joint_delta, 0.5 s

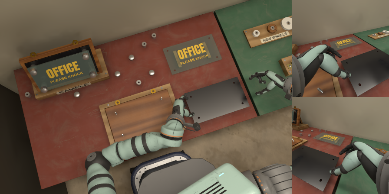R joints -8 46 32 105 117 -87 28, 376 -429 102, 1 64 -76, 100 -1 0, 37, tips 13 5 105, 13 71 106, 5 36 62. L joints 50 14 -63 116 34 -92 130, 381 -146 103, -1 -64 -77, -100 1 0, 37, tips 13 -4 105, 13 -71 106, 5 -36 62. Torso joints 227. Base. Camera 235 101 1163, 21 -9 -97, -32 -95 2

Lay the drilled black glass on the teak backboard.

R505469481474472509457491t500506500i500495499m500500500 L486511464470447563500492t500494500i500504500m500500500 B500500500
